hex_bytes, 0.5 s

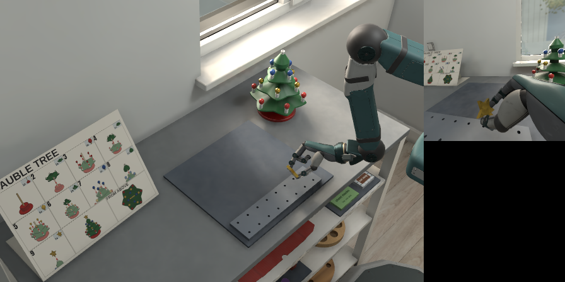R 248 1114 1061, -70 64 -32, -57 -22 79, 15, tips 16 20 124, 17 56 126, 7 45 63. Camera 1195, 0 68 73, 100 0 0

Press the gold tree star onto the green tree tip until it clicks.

82382F8AE791B68A82FFA800800800800800800800800800
